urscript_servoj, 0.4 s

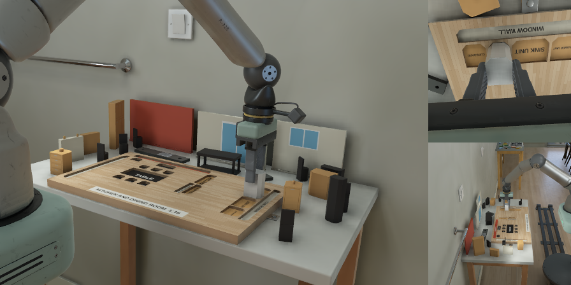R joints -7 50 -33 96 35 45 48, 567 -156 66, 0 0 -100, -100 0 0, 31. Torso joints 529. Base. Camera -236 -490 360, 85 46 -25, 49 -87 5
servoj([-0.1177, 0.8640, -0.5709, 1.6787, 0.6128, 0.7884, 0.8295])
rq_move(183)
set_torso([0.529])
set_base([0.000, 0.000, 0.0000])

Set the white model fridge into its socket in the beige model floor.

servoj([-0.1126, 0.8727, -0.5653, 1.6772, 0.6167, 0.7808, 0.8253])
rq_move(149)
